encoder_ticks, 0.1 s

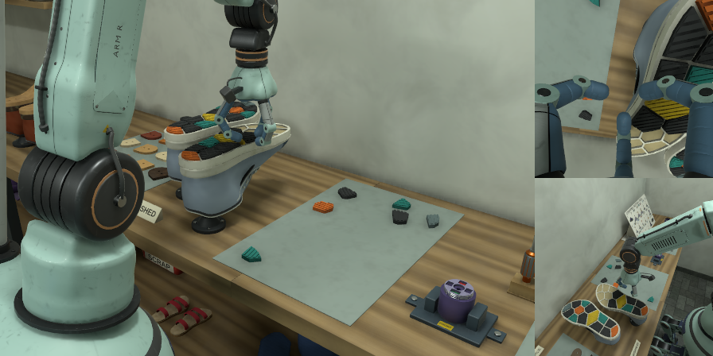R joints -16 0 116 -3 54 -62, 354 101 184, 0 1 -100, 19 98 1, 37, tips 0 -27 133, 23 13 133, -23 13 133. Torso joints 184. Base. Camera -301 -620 542, 63 66 -41, 72 -70 0
1869,2047,3366,2016,2662,1341,37,0,-27,133,23,13,133,-23,13,133,184,0,0,2048

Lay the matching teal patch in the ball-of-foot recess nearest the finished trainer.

1920,2014,3463,2019,2598,1377,37,0,-26,133,24,13,133,-23,14,133,184,0,0,2048
